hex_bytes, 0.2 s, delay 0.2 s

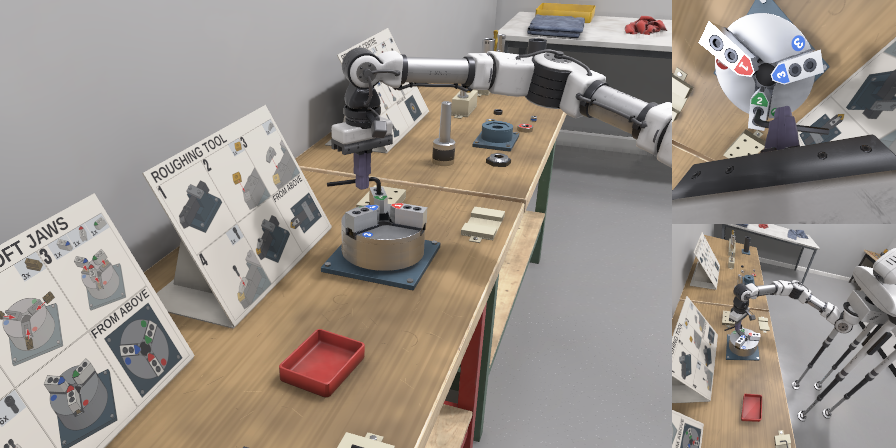R 47 529 1287, 1 100 -1, -85 0 -53, 0. Base. Camera 688, 0 43 90, 100 1 0

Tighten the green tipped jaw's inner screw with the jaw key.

7AB7867DC800800800FFF800800800
